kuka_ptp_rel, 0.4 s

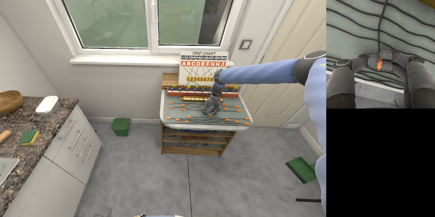R joints 88 33 -126 70 -54 10 -153, 886 -356 859, 0 1 -100, 26 -97 -1, 2, tips 0 -14 159, 15 7 159, -15 13 161. Torso joints 894. Base. Camera 139 -5 1710, 68 2 -73, 2 -100 0

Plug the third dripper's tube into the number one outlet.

PTP_REL {A1 -0.06, A2 0.05, A3 -0.02, A4 0.08, A5 0.06, A6 -0.08, A7 0.03}
GRIP(20.5)
SET_thumb({thumb_x 0.0, thumb_y -14.6, thumb_z 3.9})
SET_index({index_x 0.0, index_y 14.7, index_z 2.7})
SET_middle({middle_x 0.0, middle_y 13.0, middle_z 2.9})
